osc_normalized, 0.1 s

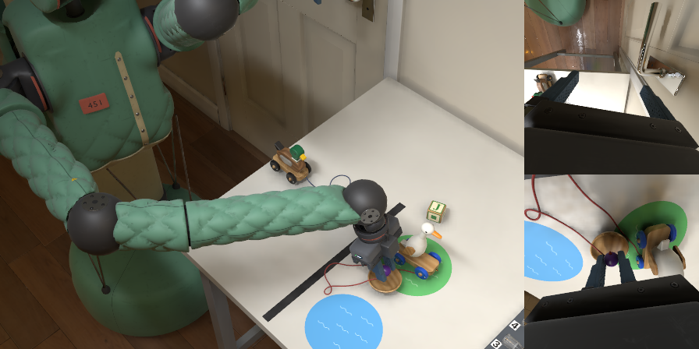R 878 288 846, 22 14 -97, -32 95 7, 23. L 280 592 1085, 0 0 -100, 0 100 0, 110. Camera 1533 -300 2150, -59 30 -75, 52 85 -8

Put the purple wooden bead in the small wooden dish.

[-0.003, 0.001, -0.015, 0.000, 0.000, 0.000, 1.00, 0.000, 0.000, 0.000, 0.000, 0.000, 0.000, -1.00]
